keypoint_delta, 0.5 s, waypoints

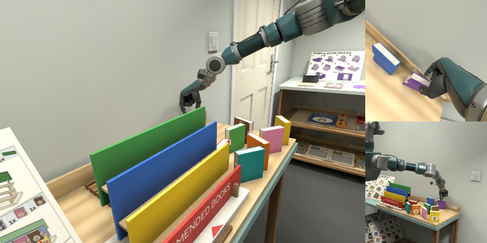R 19 252 815, -2 100 1, -88 -2 47, 20, tips 15 22 125, 15 71 126, 6 44 74, -10 40 66, -21 39 59. Base. Camera 373, -2 34 94, 100 5 0

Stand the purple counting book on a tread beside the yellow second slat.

R501513501489499505509499494t500509500i500489500m500500500r500500500l500500500 B500500500
